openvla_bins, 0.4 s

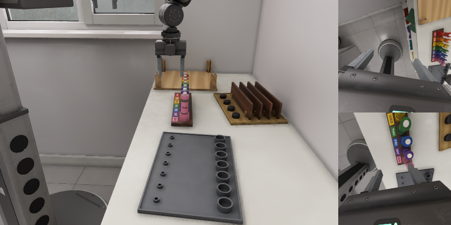R 7 -149 974, 1 90 43, 100 2 -6, 70. L -296 -492 1182, 0 91 42, 85 22 -47, 110. Camera 473, 0 -91 -42

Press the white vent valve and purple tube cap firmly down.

100 123 122 128 128 128 164 128 128 128 128 128 128 255
